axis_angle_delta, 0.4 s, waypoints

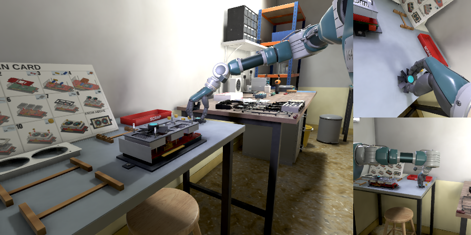R 522 -389 25, 0 1 -100, 87 49 0, 24, tips 15 28 124, 23 67 125, 6 68 125, -10 41 64, -21 39 58. Base. Camera 202 399 213, 47 -86 -22, -88 -47 -3

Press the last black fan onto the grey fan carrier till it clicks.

position: 0.0 0.2 1.7; rotation: 0.51 -0.86 -0.07 0.1; gripper: 0.8; thumb: 0.1 1.1 -0.2; index: 0.0 -0.6 -0.1; middle: 0.0 -0.6 -0.1; ring: 0.0 0.0 -0.4; little: 0.1 0.0 -0.4
base: 0.0 0.0 0.0
